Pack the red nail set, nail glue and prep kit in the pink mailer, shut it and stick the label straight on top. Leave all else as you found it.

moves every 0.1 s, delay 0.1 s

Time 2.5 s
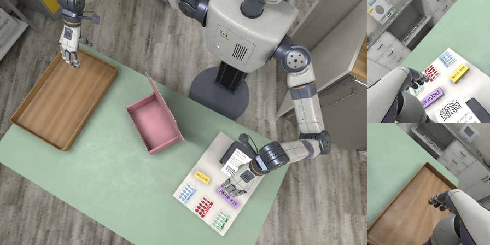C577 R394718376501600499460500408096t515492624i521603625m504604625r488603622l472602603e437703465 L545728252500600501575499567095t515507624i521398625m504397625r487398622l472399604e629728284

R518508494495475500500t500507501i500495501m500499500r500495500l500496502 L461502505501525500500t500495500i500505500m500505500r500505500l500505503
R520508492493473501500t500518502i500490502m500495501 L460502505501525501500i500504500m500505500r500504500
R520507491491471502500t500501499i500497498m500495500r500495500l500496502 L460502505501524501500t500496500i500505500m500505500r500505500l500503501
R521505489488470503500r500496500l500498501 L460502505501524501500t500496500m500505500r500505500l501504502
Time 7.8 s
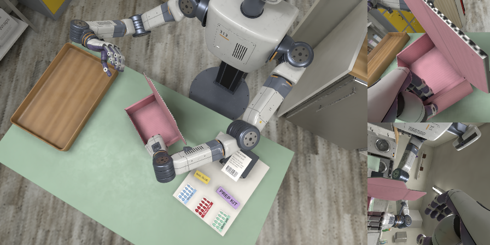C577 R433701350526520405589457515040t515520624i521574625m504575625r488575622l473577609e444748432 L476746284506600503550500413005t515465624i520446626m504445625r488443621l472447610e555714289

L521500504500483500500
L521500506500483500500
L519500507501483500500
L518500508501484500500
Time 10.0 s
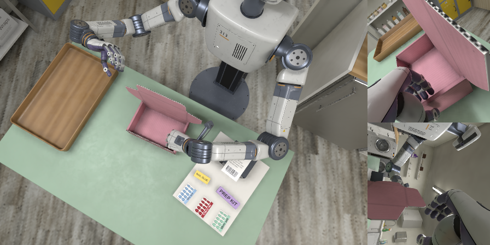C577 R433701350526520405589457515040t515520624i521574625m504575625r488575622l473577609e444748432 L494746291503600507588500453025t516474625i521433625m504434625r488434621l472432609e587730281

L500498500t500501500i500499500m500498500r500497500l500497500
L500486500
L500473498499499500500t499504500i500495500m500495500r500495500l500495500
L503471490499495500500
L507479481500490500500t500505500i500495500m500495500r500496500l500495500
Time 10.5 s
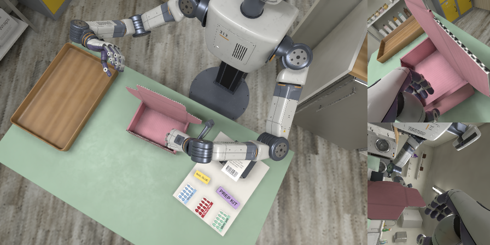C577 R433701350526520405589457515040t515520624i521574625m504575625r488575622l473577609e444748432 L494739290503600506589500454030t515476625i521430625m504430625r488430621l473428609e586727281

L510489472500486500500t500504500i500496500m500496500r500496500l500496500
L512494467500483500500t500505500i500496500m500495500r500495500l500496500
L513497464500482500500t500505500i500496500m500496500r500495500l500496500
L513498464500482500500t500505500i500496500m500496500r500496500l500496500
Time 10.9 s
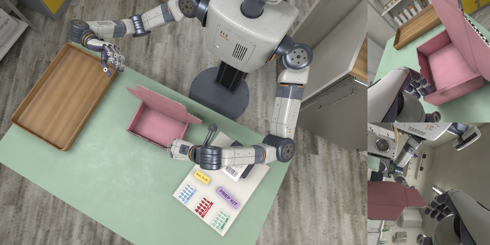C577 R433701350526520405589457515040t515520624i521574625m504575625r488575622l473577609e444748432 L498735279502600507596500473041t515481625i521425625m504425625r487424621l473423609e591724278

L512498464500482500500t500505500i500495500m500496500r500496500l500495500
L513497463500481500500t500505500i500495500m500496500r500496500l500495500
L513497464500482500500t500505500i500495500m500495500r500495500l500496500
L513498464500482500500t500505500i500496500m500495500r500495500l500496500
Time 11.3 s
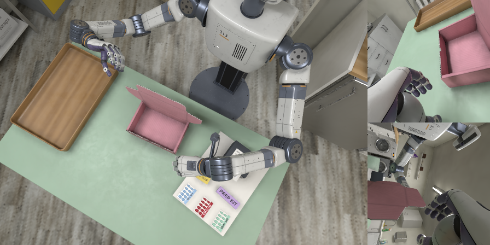C577 R433701350526520405589457515040t515520624i521574625m504575625r488575622l473577609e444748432 L504734264500600507600500498052t515487625i521420625m504420625r487419621l473416609e597722277

L512498464499482500500t500505500i500495500m500494500r500495500l500496500
L512497465499482500500t500505500i500495500m500495500r500495500l500496500
L513497465500482500500t500505500i500494500m500495500r500495500l500495499
L513498465500482500500t500506500i500495500m500495500r500495500l500496499
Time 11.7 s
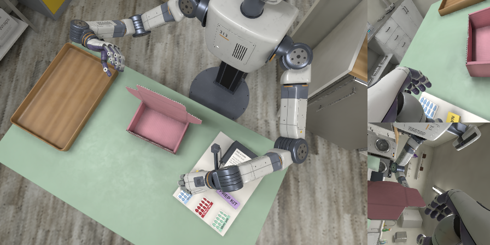C577 R433701350526520405589457515040t515520624i521574625m504575625r488575622l473577609e444748432 L508733250498600507597500523064t515493625i522414625m504413625r487413621l473411609e601721276

L513498464500481500500t500506500i499495500m500495500r500495500l500496498
L512497464499481500500t500506500i499495500m500494500r500494500l500495498
L512497464499482500500t500505500i500495500m500495500r500495500
L513498464499482500500t500506500i500494500m500494500r500494500l499493497
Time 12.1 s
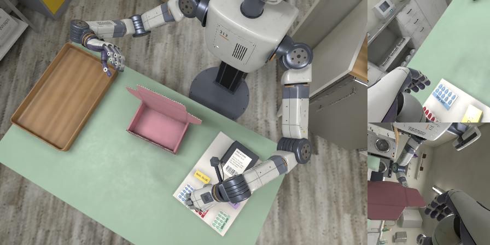C577 R433701350526520405589457515040t515520624i521574625m504575625r488575622l473577609e444748432 L514732235496600506588500548078t515500625i521407625m504407625r487406621l473407608e604719276

L513499466500482500500
L512501468500481500500t501506500i500494500m500494500r500494500l499495498
L508511477500482500500e500498499
L504522487499483499500t500505499i500496499m500495500r500495500l500496498
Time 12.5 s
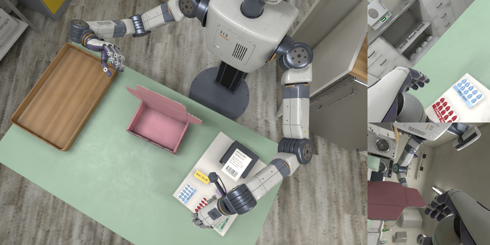C577 R433701350526520405589457515040t515520624i521574625m504575625r488575622l473577609e444748432 L518732222495600506573500569092t515507625i521399625m504400625r487400621l472400605e603716275

L502529494499488499500
L500528498499494500500
L500519500500498500500i500499500
L500508501
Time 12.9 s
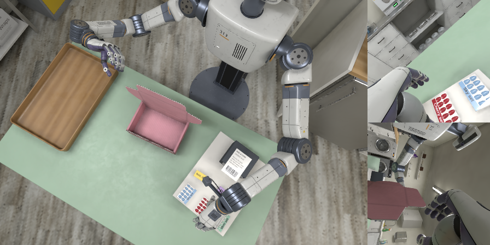C577 R433701350526520405589457515040t515520624i521574625m504575625r488575622l473577609e444748432 L519742219495600504562500578096t515510624i521397625m504397625r487396621l472397603e604720276

hold
hold
hold
L500510500
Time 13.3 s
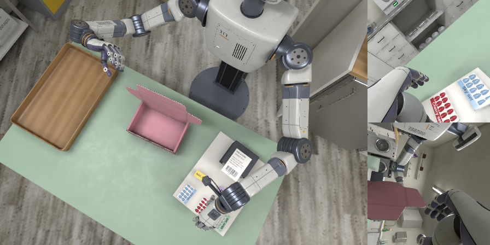C577 R433701350526520405589457515040t515520624i521574625m504575625r488575622l473577609e444748432 L519743220495600504562500578096t515510624i521397625m504397625r487396621l472397603e605721277

L500520500500499500500
L500525500
L499522500
L500520500
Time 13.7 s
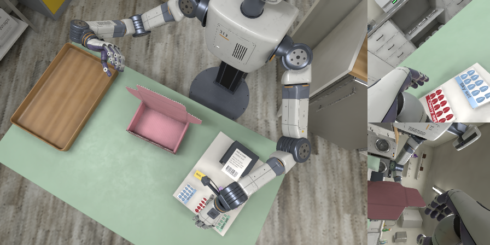C577 R433701350526520405589457515040t515520624i521574625m504575625r488575622l473577609e444748432 L519750220495600504561500579096t515510624i521397625m504397625r487396621l472397603e605723278

L500518500
L500511500
hold
hold
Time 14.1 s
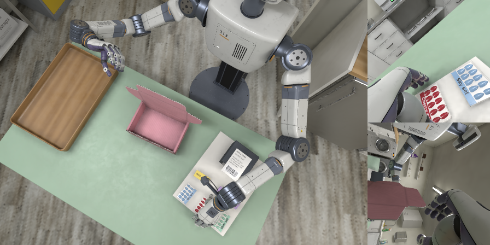C577 R433701350526520405589457515040t515520624i521574625m504575625r488575622l473577609e444748432 L519756220495600504561500579096t515510624i521397625m504397625r487396621l472397603e606726279

Lt500492501i500506501m500506500r500506500l500504502
Lt500486501i500514501m500512500r500512500l500509504
Lt500487500i500513500m500512500r500512500
Lt500490500i500510500m500512500r500512500l500506503
Lt500499500i500498500m501500500r500504500l500504502
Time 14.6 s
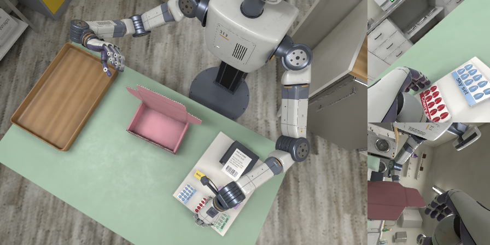C577 R433701350526520405589457515040t515520624i521574625m504575625r488575622l473577609e444748432 L519756220495600504561500579076t515499625i521409626m504407625r487407621l472405607e606726279

Lt500494501i500500501m500499500
Lt500486501i500503501m500499500r500501500
Lm500502500
Lt500487500i500507500m500504500l500502501
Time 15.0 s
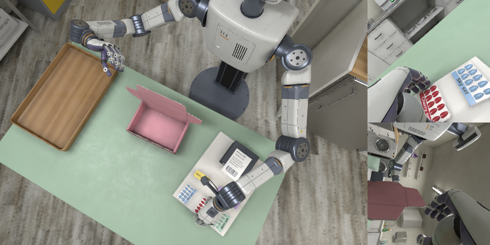C577 R433701350526520405589457515040t515520624i521574625m504575625r488575622l473577609e444748432 L519756220495600504561500579074t515497625i521408626m504408625r487409621l472409609e606726279

Lm500505500r501503500
hold
hold
L500488500r500503500
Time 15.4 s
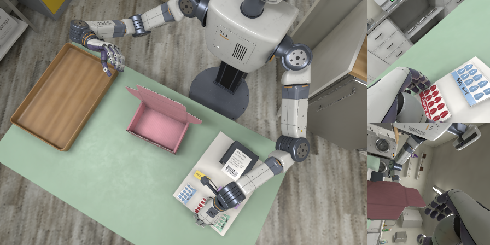C577 R433701350526520405589457515040t515520624i521574625m504575625r488575622l473577609e444748432 L519756220495600504561500579073t516496625i521409626m504409626r488409621l472411609e606726279

L500474500500501500500
L500459500500508500500
L500454501500516500500
L498450505500523500500
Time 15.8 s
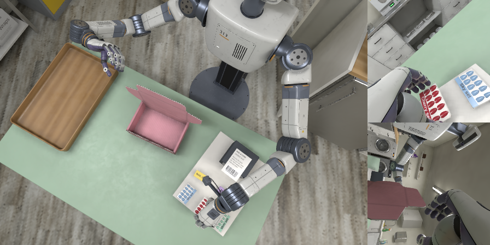C577 R433701350526520405589457515040t515520624i521574625m504575625r488575622l473577609e444748432 L519745220495600505567500575073t516497625i521409626m504409626r487409621l472411609e605723277

L494451513500527500500
L486462527500528500500e490482495
L480478540500528500500e492491498
L477491548501526500500
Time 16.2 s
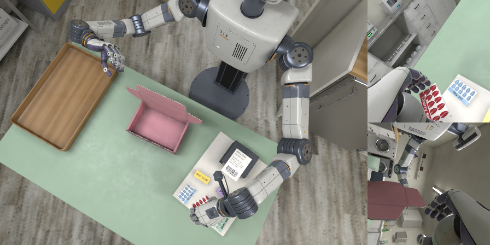C577 R433701350526520405589457515040t515520624i521574625m504575625r488575622l473577609e444748432 L516728227497600506589500545073t516497625i521409626m504409626r487409621l472411609e602714275

L477497551501525500500
L476499552501524500500
L476500551500524500500
L475499552500524500500
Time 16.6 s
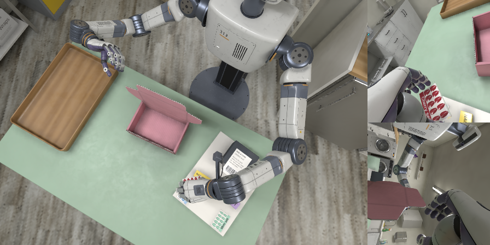C577 R433701350526520405589457515040t515520624i521574625m504575625r488575622l473577609e444748432 L506726248499600507599500512073t516497625i521409626m504409626r487409621l472411609e598715275

L476499551501524500500
L476499551501524500500t498487500r500503500
L476500550501523500500
L475503550500524500500
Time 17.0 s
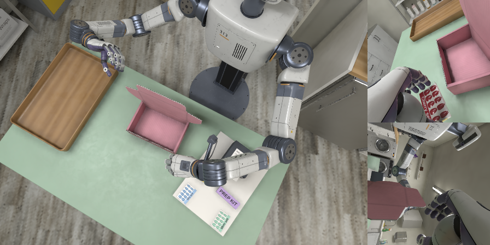C577 R433701350526520405589457515040t515520624i521574625m504575625r488575622l473577609e444748432 L497726268502600506598500478073t515497625i521409626m504409626r487409621l472411609e589717276

L473506549500524500500
L471511548500524500500
L471514545501523500500
L474515539501521500500
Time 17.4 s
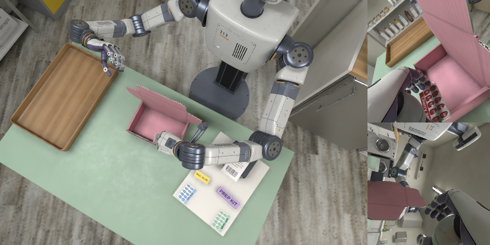C577 R433701350526520405589457515040t515520624i521574625m504575625r488575622l473577609e444748432 L486729288504600505585500447073t515496625i521409626m504409626r487409621l472411609e576718280

L480512530500516500500
L488507518500510500500
hold
hold
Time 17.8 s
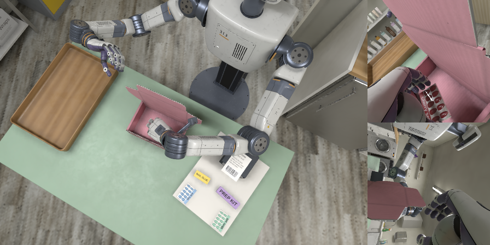C577 R433701350526520405589457515040t515520624i521574625m504575625r488575622l473577609e444748432 L479733299505600505573500431073t515496625i521409626m504409626r487409621l472411609e565719285

hold
hold
Lt500487500m501503499
R500501500 Le503496498
Re503498499 L500501500e503495499
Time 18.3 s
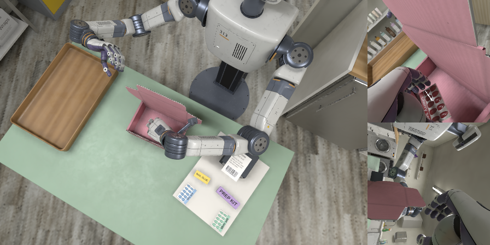C577 R433701350526520405589457515040t515520624i521574625m504575625r488575622l473577609e444748432 L479733298505600505573500431073t515497625i521409626m504409625r487409621l472411609e565719285

Re504495500 Le503495500
R500501500e506492501 Le503495502
Re507490502 Le504492502
Re508488502 Le505491502
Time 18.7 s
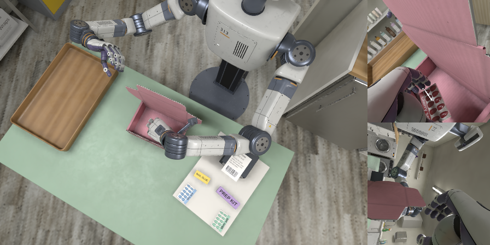C577 R433701350526520405589457515040t515520624i521574625m504575625r488575622l473577609e446746432 L479733298505600505573500431073t515497625i521409626m504409625r487409621l472411609e566717285

Re508487503 Le505491502
Re508486503 Le504490503
R500500500e507487502 Le504490503
Re506488502 Le504491502
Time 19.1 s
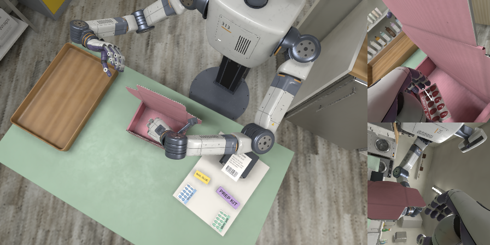C577 R433701350526520405589457515040t515520624i521574625m504575625r488575622l473577609e449741433 L479733299505600505573500431073t515497625i521409626m504409625r487409621l472411609e567713286

Re505489501 L500499500e503492502
Le502494502
R500499500 Lt501488500
hold
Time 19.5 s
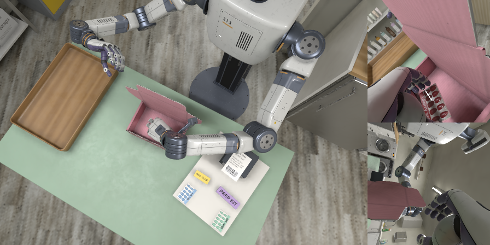C577 R433701350526520405589457515040t515520624i521574625m504575625r488575622l473577609e452737434 L479733298505600505573500431073t515497625i521409626m504409625r487409621l472411609e568709287

hold
hold
L502513503
R500500500 L504528506500500501500
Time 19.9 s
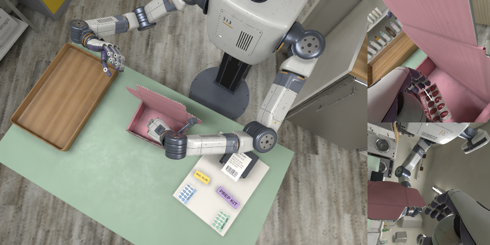C577 R433701350526520405589457515040t515520624i521574625m504575625r488575622l473577609e452737434 L479733299505600505573500432073t516497625i521409626m504409625r487409621l472411609e568709287

L504541506
L502542504
L500537502
L500528501
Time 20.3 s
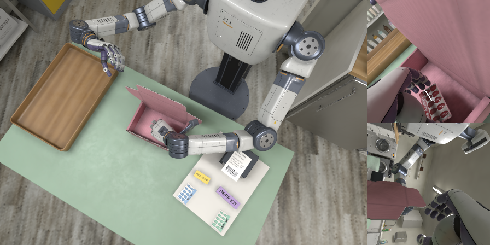C577 R433701350526520405589458515040t515520624i521574625m504575625r488575622l473577609e452737434 L480749301504600505573500432073t516497625i521409626m504409625r487409621l472411609e572717290

L500521500
L500515500t499491500i500505500m500503500r501503500
L500509500t500497500i500502500m500501500r500501500
Lt500501500i500499500m500499500r500499500l500499500
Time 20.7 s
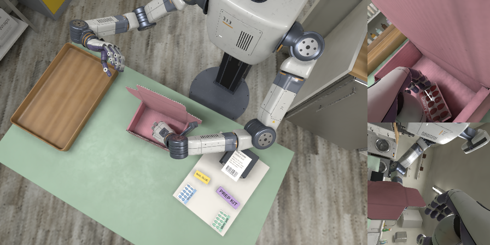C577 R433701350526520405589457515040t515520624i521574625m504575625r488575622l473577609e452737434 L480757301504600505573500431073t516497625i521409626m504409625r487410621l472411609e572720292

Lt500503500i500496500m500496500r500496500l500497499
Lt500504500i500494500m500494500r500494500l500495498
Lt500505500i500494500m500494500r500493500l500492497
Li500497500
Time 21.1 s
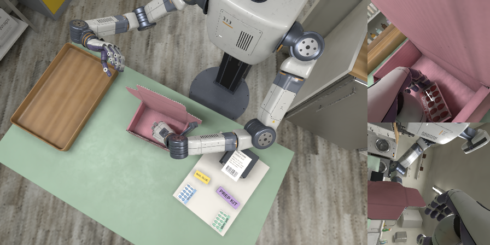C577 R433701350526520405589457515040t515520624i521574625m504575625r488575622l473577609e452737434 L480758301504600505573500431080t516500625i521405626m504405625r487406621l472408608e572721292

Lt499502500m500499500
hold
hold
L500485500
L500470500
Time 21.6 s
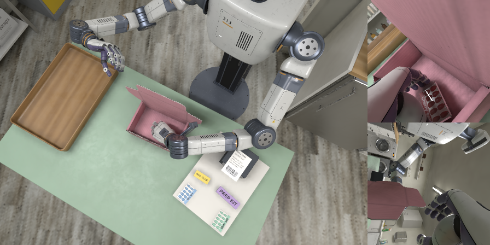C577 R433701350526520405589457515040t515520624i521574625m504575625r488575622l473577609e452737434 L480757301504600505573500432087t515504624i521402626m504402625r487401621l473403606e572721292

L500458500
L501457499
L505457490500499500500e500478488
L511461480500498499500t500501500i500499500m500499500l500498499
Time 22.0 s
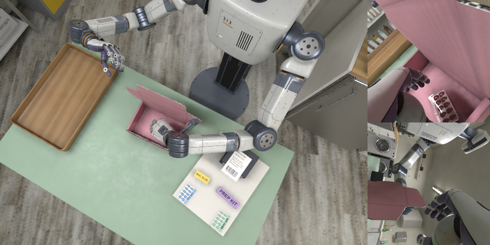C577 R433701350526520405589457515040t515520624i521574625m504575625r488575622l473577609e452737434 L480743300504600505573500431087t515504624i521402626m504402625r487401621l473403606e571716289

L518468468500497499500
L523474460501497500500r500499500
L526480456501496500500
L529485456500496500500t500501500
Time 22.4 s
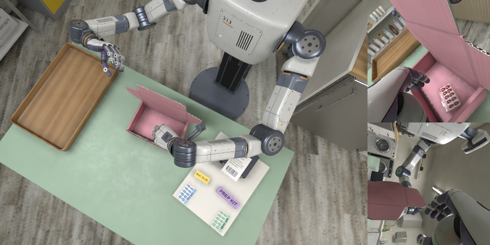C577 R433701350526520405589457515040t515520624i521574625m504575625r488575622l473577609e452736434 L486729289504600505575500434089t515505624i521401626m504401625r487401621l473402606e575708284

L532492457499496500500
L535498459500496500500i500499500m500499500l499498499
L537503460500497499500
L538505460500497499500r500499500
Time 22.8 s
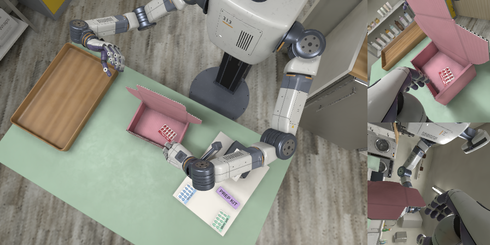C577 R433701350526520405589457515040t515520624i521574625m504575625r488575622l473577609e452736434 L499725272503600505579501438090t515506624i521401626m504401625r487401621l473402606e585705280

L538506460500496500500
L536508462500496500500t500501500m500499500
L528521471500496500500l500498499e520502499
L518534482500496499500e515509502
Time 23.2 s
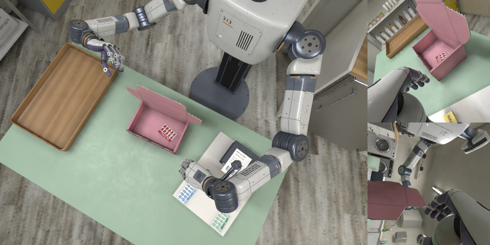C577 R433701350526520405589457515040t515520624i521574625m504575625r488575622l473577609e452736434 L514728256503600506582501443091t515506624i521400626m504400625r487400621l472402606e595704278

L508539492e509513505
L502533497
L500519500
hold
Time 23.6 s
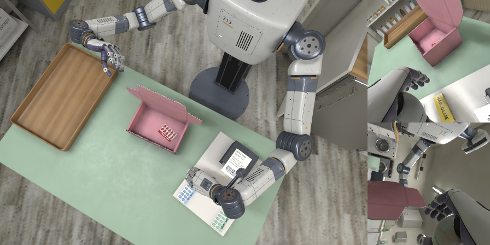C577 R433701350526520405589457515040t515520624i521574625m504575625r488575622l473577609e452736434 L519741251504600506584500446092t515507624i521400626m504400625r487400621l473400605e599708279

hold
hold
L499500500
L499506500
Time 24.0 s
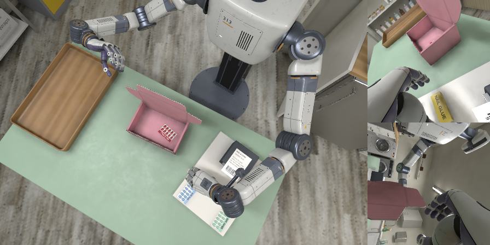C577 R433701350526520405589457515040t515520624i521574625m504575625r488575622l473577609e452736434 L519743251504600506584500446092t515507624i521400626m504400625r487400621l473400605e599709279

L499516500
L500523501
L500523501
L500521500
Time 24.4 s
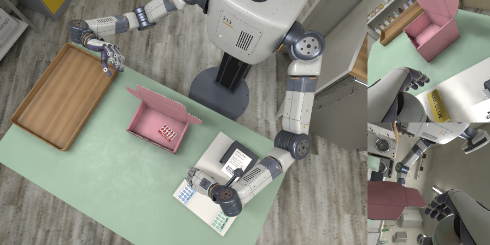C577 R433701350526520405589457515040t515520624i521574625m504575625r488575622l473577609e452736434 L519749251504600506584500446092t515507624i521400626m504400625r487400621l473400605e599711280

L500520500
L500515500
hold
hold
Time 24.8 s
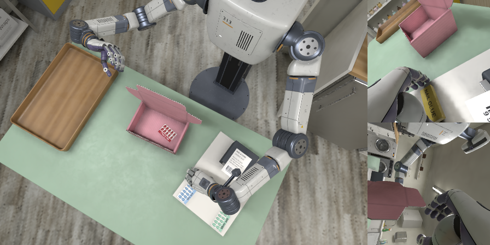C577 R433701350526520405589457515040t515520624i521574625m504575625r488575622l473577609e452736434 L519756251504600506584500446092t515507624i521400626m504400625r487400621l473400605e598714282

hold
Lt500488500i500511500m500512500r500513500l500510504
Lm500513500
Lt500489499i500510499m500512500r500513500l500511503
Lt500491499i500509499l499504500
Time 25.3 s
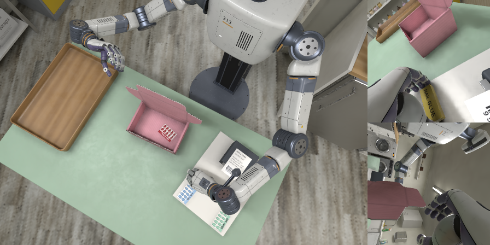C577 R433701350526520405589457515040t515520624i521574625m504575625r488575622l473577609e452736434 L519756251504600506584500446080t515501625i521407626m504406625r487406621l473406608e598714282

Lt500499500i500504500m500505500r500505500l499501499
Lt500496500i500501500m500501500l499500499
Lt500490500i500503500m500502500l499499498
Lt501483500i500505500m500502500
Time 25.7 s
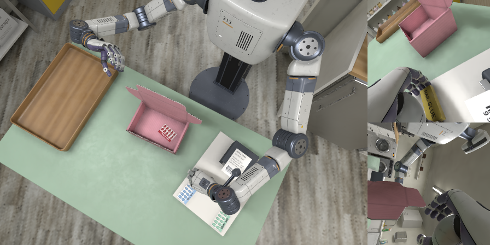C577 R433701350526520405589457515040t515520624i521574625m504575625r488575622l473577609e452736434 L519756251504600506584500446068t515496624i521413625m504414625r487417621l473418611e598714282

Lt501483500i499507500m500504500
Li499509500m500506499r500502500l500500499
Li500510500m500507499
Li500510500
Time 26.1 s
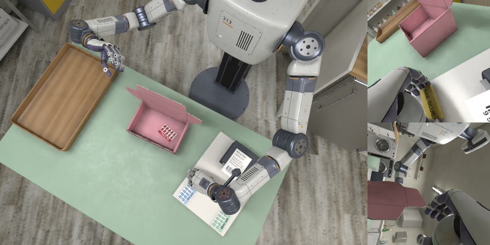C577 R433701350526520405589457515040t515520624i521574625m504575625r488575622l473577609e452736434 L519756251504600506584500446065t515492625i521412625m504412625r487418621l473416609e598714282

hold
L500498500
L500488500
L500476500
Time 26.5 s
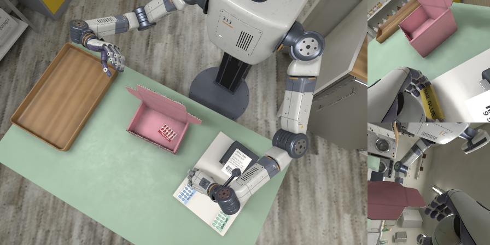C577 R433701350526520405589457515040t515520624i521574625m504575625r488575622l473577609e452736434 L519756251504600506584500446065t515493625i521413625m504413625r487419621l473417609e598714282

L500463500
L499456501500502500500
L497451503500503500500
L492451508500504500500e492479492
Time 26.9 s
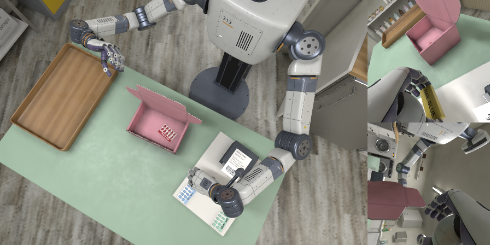C577 R433701350526520405589457515040t515520624i521574625m504575625r488575622l473577609e452736434 L519741251504600506583500444065t515493625i521413625m504413625r487419621l473417609e599710280

L482461519500504500500e488483494
L471475529500504500500
L465488536500504500500
L462494539500504500500
